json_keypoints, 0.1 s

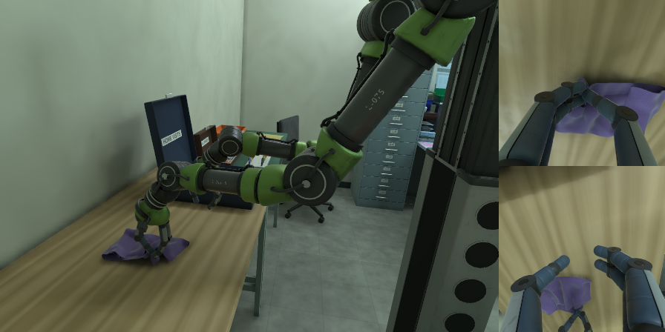R 576 -142 916, 8 -1 -100, -99 14 -8, 35, tips 0 -27 145, 12 26 147, -12 26 147. L 645 82 861, 0 0 -100, 100 3 0, 0, tips 0 8 144, 12 -3 147, -12 -2 145. Base. Camera 291 768 1356, 14 -94 -31, -99 -16 5
{"right": {"points": [566.0, -140.6, 1035.4, 603.3, -146.1, 918.1, 548.5, -138.4, 913.5], "thumb": [0.0, -26.8, 145.2], "index": [11.5, 25.6, 146.6], "middle": [-11.5, 25.9, 146.8]}, "left": {"points": [645.3, 81.8, 980.9, 654.8, 82.2, 860.8, 634.8, 81.5, 860.9], "thumb": [0.0, 8.5, 144.0], "index": [11.5, -2.7, 146.7], "middle": [-11.5, -2.0, 145.4]}, "base": [0.0, 0.0, 0.000]}

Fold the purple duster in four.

{"right": {"points": [566.2, -140.7, 1035.2, 603.3, -146.1, 917.9, 548.8, -138.5, 913.3], "thumb": [0.0, -27.5, 145.2], "index": [11.5, 26.2, 146.6], "middle": [-11.5, 26.0, 146.8]}, "left": {"points": [640.9, 77.7, 1006.4, 653.1, 76.8, 886.7, 633.2, 75.8, 886.3], "thumb": [0.0, -19.1, 126.9], "index": [11.5, 22.3, 131.5], "middle": [-11.5, 18.7, 133.3]}, "base": [0.0, -0.2, 0.000]}
